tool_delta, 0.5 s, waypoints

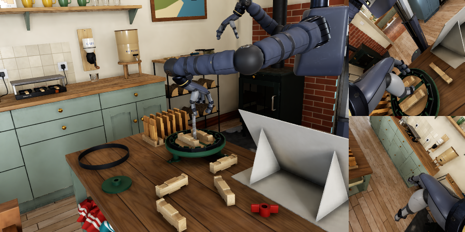R 319 71 1726, 0 100 0, -90 0 44, 96, tips 15 -12 123, 21 106 124, 4 106 125, -13 107 122, -28 104 102. L 90 335 1091, 2 100 -4, -92 1 -40, 42, tips 15 -18 124, 24 -75 125, 7 -75 126, -10 -40 66, -21 -39 59. Base. Camera 560, -2 30 95, 100 7 0

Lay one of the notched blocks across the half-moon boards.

R500500500 L657545593500497516501t500500500m500499500r500500500l500500499 B500500500
